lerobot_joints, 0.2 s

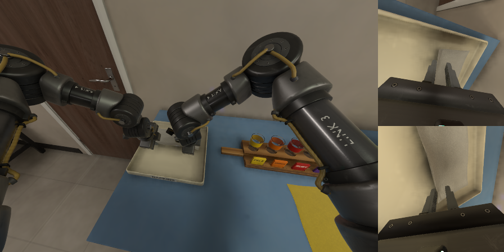R joints 112 -9 -121 106 -66 -12 -58, 521 -10 856, 46 -7 -89, 88 -14 46, 22. L joints 110 23 -124 119 -55 -24 82, 550 165 856, 46 -7 -88, 87 -14 47, 22. Torso joints 644. Base. Head 0 43. Camera 135 0 1346, 73 0 -68, 0 -100 0
{"right_j1.pos": 111.5, "right_j2.pos": -9.0, "right_j3.pos": -121.1, "right_j4.pos": 105.9, "right_j5.pos": -65.9, "right_j6.pos": -12.0, "right_j7.pos": -57.9, "right_grip.pos": 20, "left_j1.pos": 109.8, "left_j2.pos": 23.3, "left_j3.pos": -123.7, "left_j4.pos": 119.0, "left_j5.pos": -55.3, "left_j6.pos": -23.7, "left_j7.pos": 81.8, "left_grip.pos": 20, "t1.pos": 644.4, "forward.pos": 0.0, "left.pos": 0.0, "turn_left.pos": 0.0, "pan.pos": 0.1, "tilt.pos": 43.0}

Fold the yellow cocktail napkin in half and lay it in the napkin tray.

{"right_j1.pos": 114.3, "right_j2.pos": -8.7, "right_j3.pos": -118.7, "right_j4.pos": 109.3, "right_j5.pos": -67.6, "right_j6.pos": -10.1, "right_j7.pos": -55.1, "right_grip.pos": 20, "left_j1.pos": 113.0, "left_j2.pos": 23.4, "left_j3.pos": -122.4, "left_j4.pos": 122.9, "left_j5.pos": -57.8, "left_j6.pos": -21.8, "left_j7.pos": 85.9, "left_grip.pos": 20, "t1.pos": 644.5, "forward.pos": 0.0, "left.pos": 0.0, "turn_left.pos": 0.0, "pan.pos": -0.1, "tilt.pos": 43.0}
